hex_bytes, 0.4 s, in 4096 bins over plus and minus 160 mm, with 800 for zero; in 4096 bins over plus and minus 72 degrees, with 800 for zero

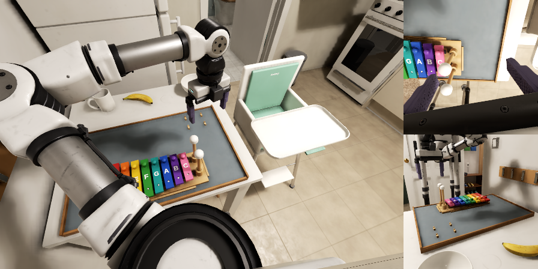R 20 396 405, 0 100 0, 84 0 54, 110. Base. Camera 645, 0 79 62, 100 0 0

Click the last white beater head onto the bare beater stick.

done
